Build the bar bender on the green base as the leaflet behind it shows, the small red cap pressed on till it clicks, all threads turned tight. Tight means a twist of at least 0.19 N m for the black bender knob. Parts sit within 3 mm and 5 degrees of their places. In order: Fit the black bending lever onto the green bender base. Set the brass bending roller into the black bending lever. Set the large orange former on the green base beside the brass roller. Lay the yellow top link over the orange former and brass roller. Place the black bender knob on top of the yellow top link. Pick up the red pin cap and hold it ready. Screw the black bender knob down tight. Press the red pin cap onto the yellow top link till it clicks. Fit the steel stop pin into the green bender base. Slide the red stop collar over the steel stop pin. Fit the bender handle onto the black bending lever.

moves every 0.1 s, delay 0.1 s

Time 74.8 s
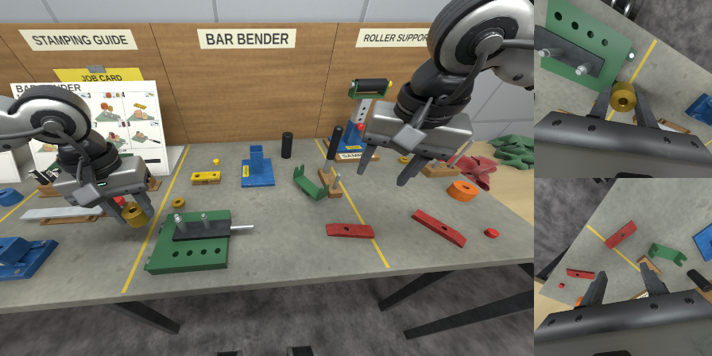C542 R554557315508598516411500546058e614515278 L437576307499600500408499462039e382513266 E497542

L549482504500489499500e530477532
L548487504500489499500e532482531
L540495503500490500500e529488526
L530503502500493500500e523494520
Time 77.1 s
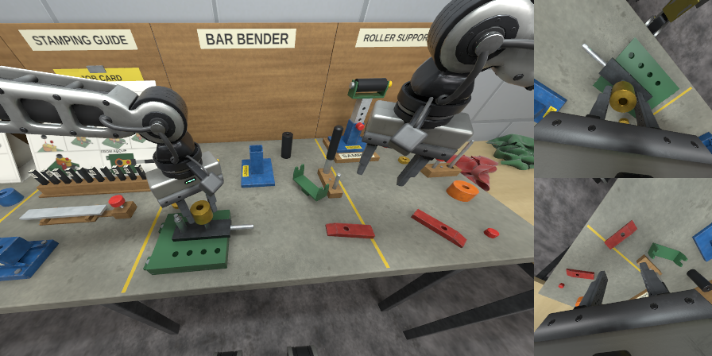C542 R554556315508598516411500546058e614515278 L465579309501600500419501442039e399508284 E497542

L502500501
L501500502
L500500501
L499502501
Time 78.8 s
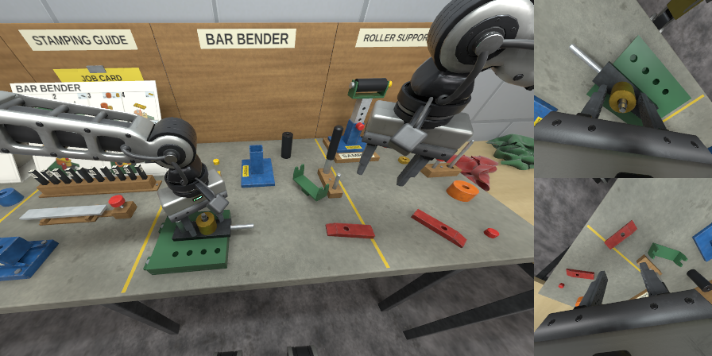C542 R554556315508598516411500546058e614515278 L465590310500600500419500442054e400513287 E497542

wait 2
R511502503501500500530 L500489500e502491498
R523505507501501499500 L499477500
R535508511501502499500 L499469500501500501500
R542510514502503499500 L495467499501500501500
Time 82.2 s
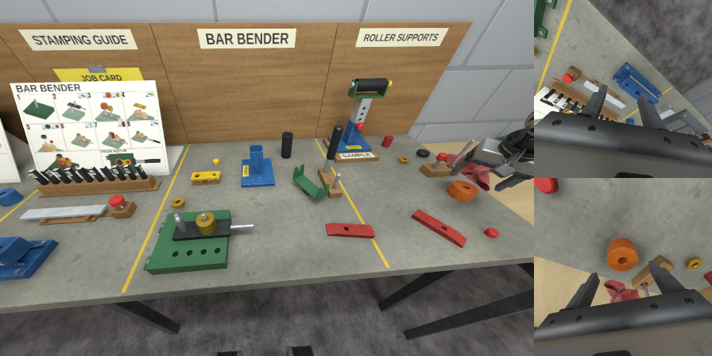C542 R649589346522594527423500563088e626530260 L377556284490598515416500445054e372541217 E497542

R500521502500500500500
R502520503
R502517503
R502512502
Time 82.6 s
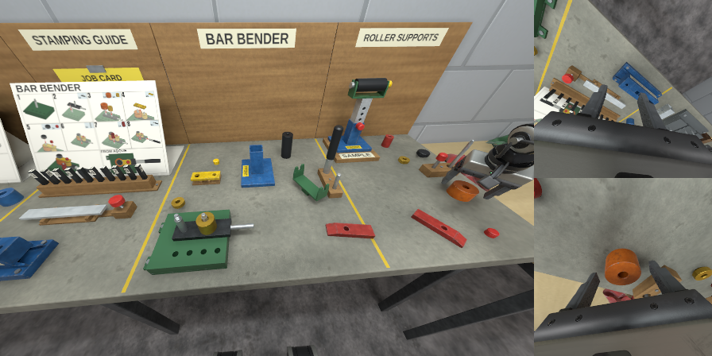C542 R649598347522594527423500563088e625532262 L377556284490598515416500445054e372541216 E497542

R501507501
hold
hold
R500500500500500500460
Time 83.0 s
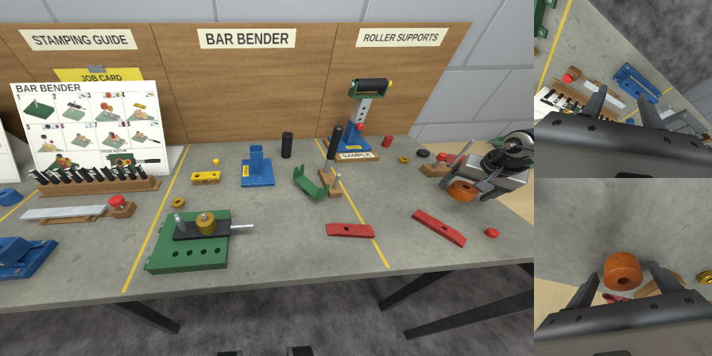C542 R649600347522594527423500563088e625533263 L377556284490598515416500445054e372541216 E497542

R500500500500500500460
R500500500500500500460
R500500500500500500460
R500500500500500500490
R500500500500500500490
R500500500500500500490
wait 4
L501500501
L506499506500503500500
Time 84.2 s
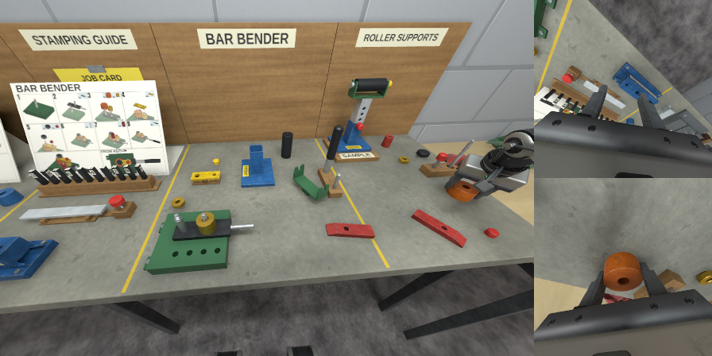C542 R650600347522594527423500563058e625533263 L377556284490598515416500445054e372541217 E497542

L515496516501507501500
L526493525502511502500
L537493531502515502500
L547495533501517501500
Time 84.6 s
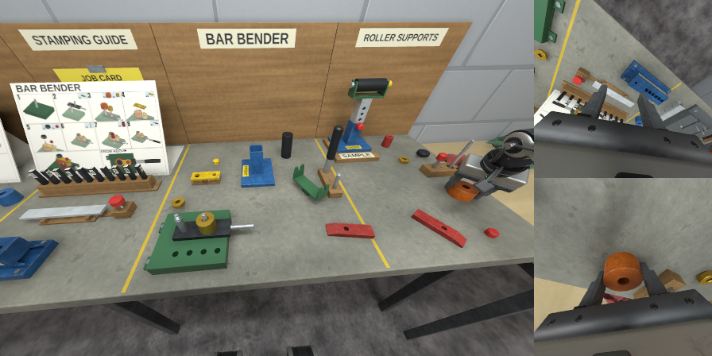C542 R650600347522594527423500563058e625533263 L383554291490598517411500453054e370536221 E497542

L553497530500518500500
L556501525499518499500
L554503518499517499500e506474533
L546505512498514498500e507477527
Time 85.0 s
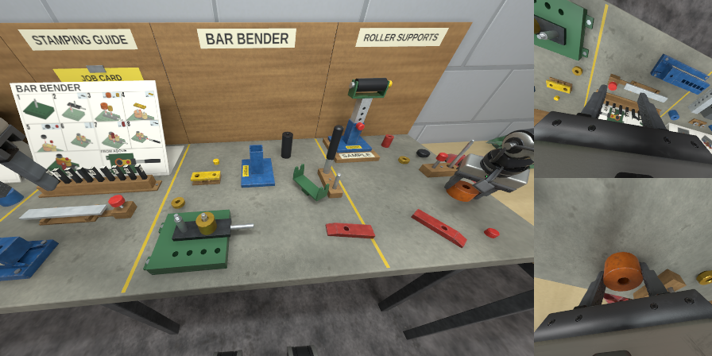C542 R649600347522594527423500563058e625532263 L408553305495598519402499481054e371521240 E497542

L534504506498510498500
L521503503499506499500
L509501501
hold
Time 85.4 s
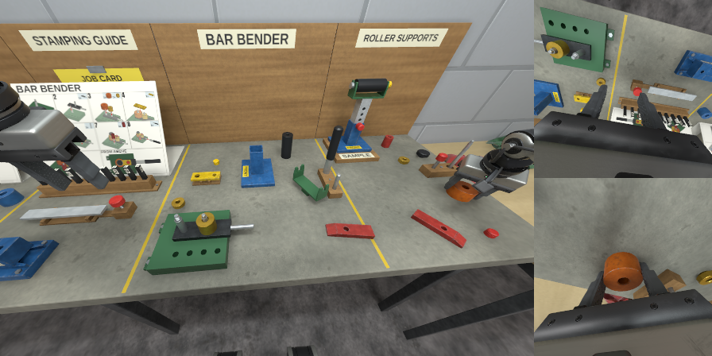C542 R649600347522594527423500563058e625533263 L421555307498598517400499494054e373517247 E497542

hold
hold
hold
R494491499500498500500 L489501494
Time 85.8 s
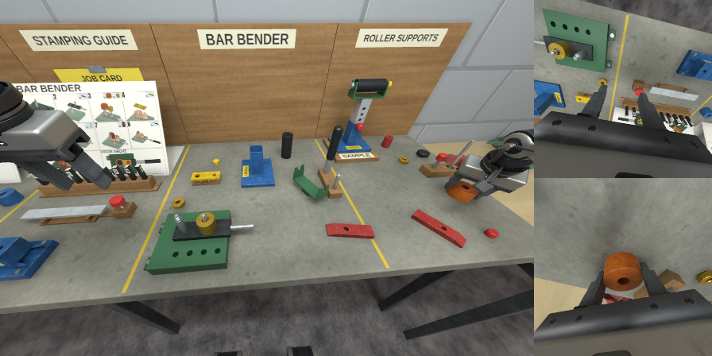C542 R649600347522594527423500563058e625533263 L421555307499598518400500494054e373517246 E497542

R485482497500496500500 L476501488
R468477495501491500500 L463501481
R454477493501487500500 L455501476
R447481492500486500500 L452502474
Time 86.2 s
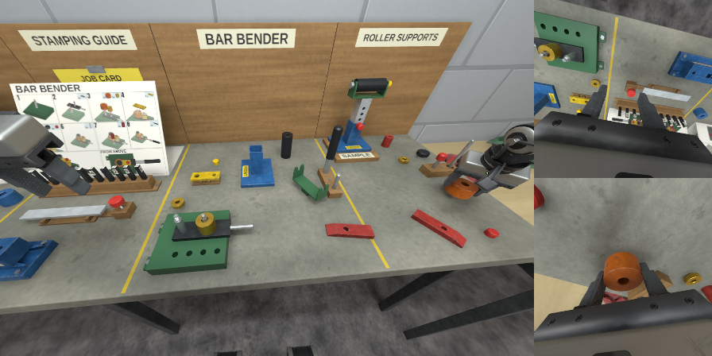C542 R640594345519594529417500555058e627531257 L409555301499598518400500494054e370527233 E497542

R446485491500486500500 L451502474
R445487491500485500500 L451502475499500500500e503529470
R445487490500485500500 L453502476
R444487491501485500500 L462502480
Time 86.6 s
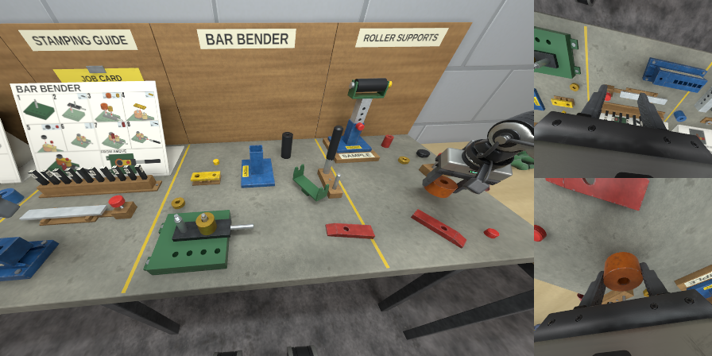C542 R617589341513594532407501536058e628531254 L388556290500598517400501494054e371539219 E497542

R444489491501485500500 L473501485e503508483
R445490490500485501500e497496508 L485500492
R445489490500485501500e495494512
R444489490500484500500e495494516
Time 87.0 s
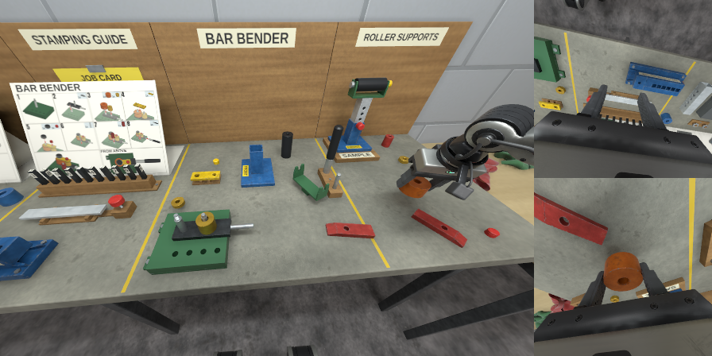C542 R593585337505594534401500515058e627530257 L378557285499599517400500494054e372541215 E497542

R444491490500485500500e493495520
R444490490500485500500e491492523
R445490490500485500500
R445490490500485500500
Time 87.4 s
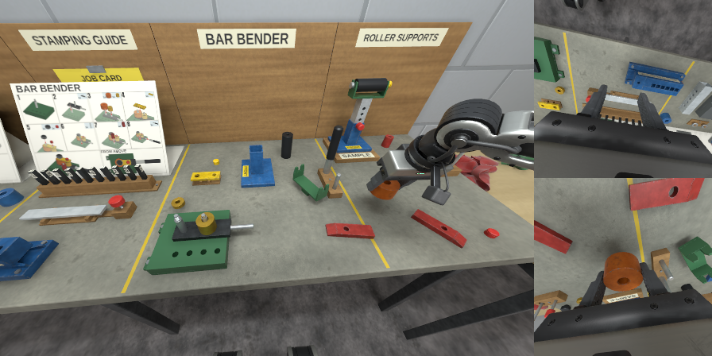C542 R572581333499594535400500495058e624527264 L378556285499599517400500494054e372541215 E497542

R445491489500485501500
R445492489500485500500
R445492489500485500500
R445491489500485500500
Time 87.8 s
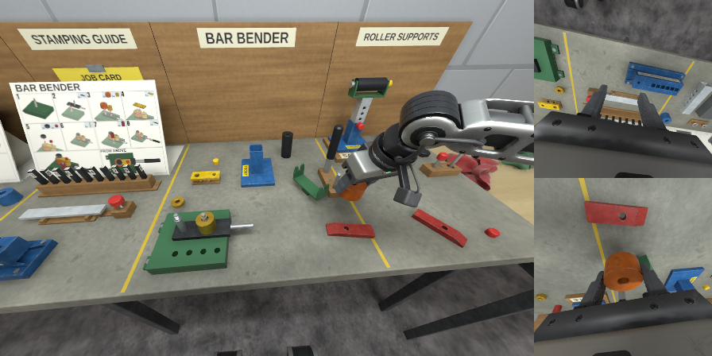C542 R545578328490594533405501470058e614523281 L378556285499599517400500494054e372540215 E497542

R445491489501486501500
R445492489501485501500e467490531
R445492489500485500500e463488530
R445492489500485500500e460491528
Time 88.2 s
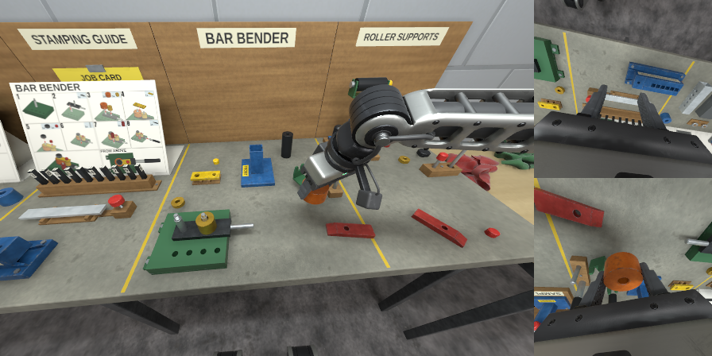C542 R521575323483594530414500449058e599520295 L378556285499599517400500494054e372541215 E497542

R445493489500485501500e456495525
R446493489500485501500e457494521
R446492489500485500500
R445493489501485500500
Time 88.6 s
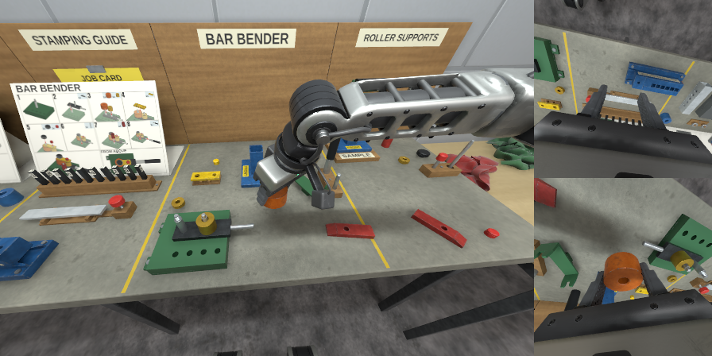C542 R497573318476594525428500431058e579517305 L378556285499599517400500494054e372541215 E497542

R445494489501486501500
R446494488500486501500
R447495489500485500500
R451497490500486500500
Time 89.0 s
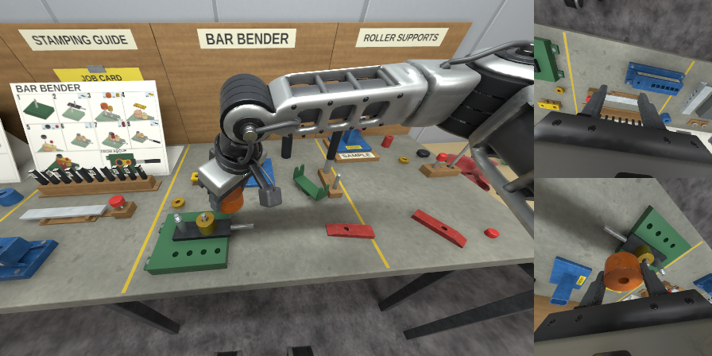C542 R473571313472594519444500417058e558518309 L379556285499599517400500494054e372541215 E497542

R457497491500488501500
R467498493500492501500
R476499495501496501500
R481502497
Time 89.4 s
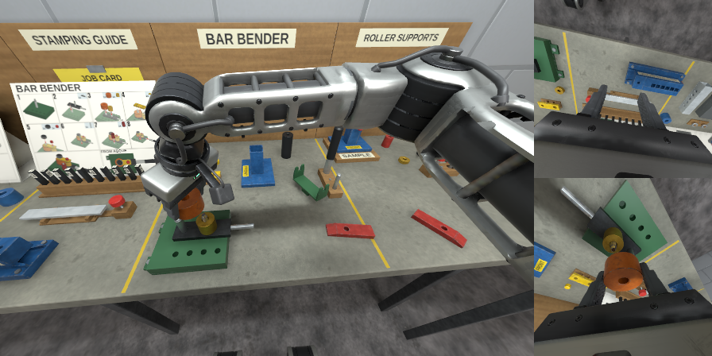C542 R456571310469594515458500409058e544519308 L379556285499599517400500494054e372541215 E497542

R485503498500499500500
R491502499
hold
hold
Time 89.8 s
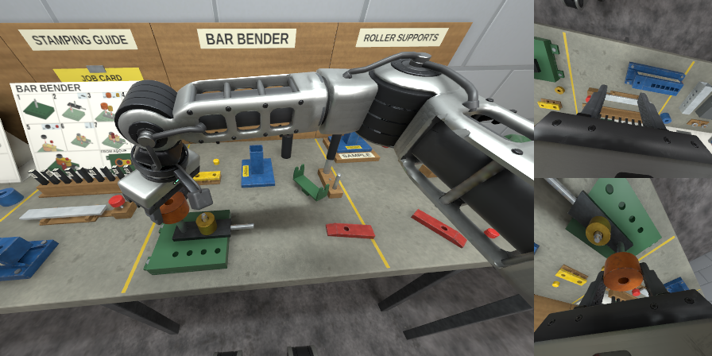C542 R450573309469594514459500409058e539520307 L379556285499599517400500494054e372541215 E497542

hold
hold
R501502499
R502506499500500501500
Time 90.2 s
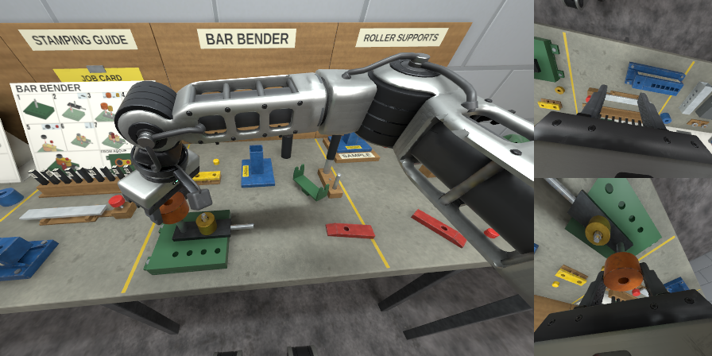C542 R450574309469594514459500409058e539520308 L379556285499599517400500494054e372541215 E497542

R501508499
R501507499
R500506499
R500506500
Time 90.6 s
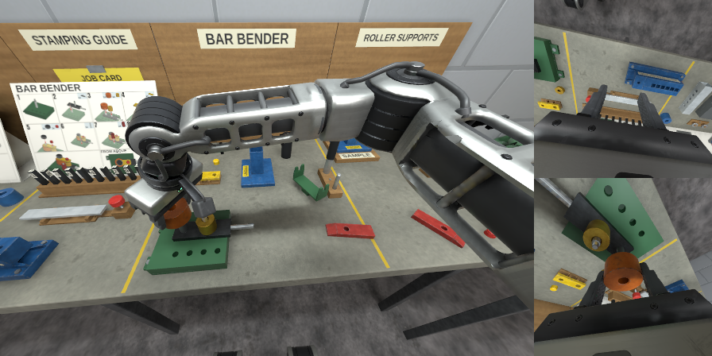C542 R450578308468594514459500409058e540522308 L379556285499599517400500494054e372541215 E497542

R499503500
R499500500
R500498499
R501499498
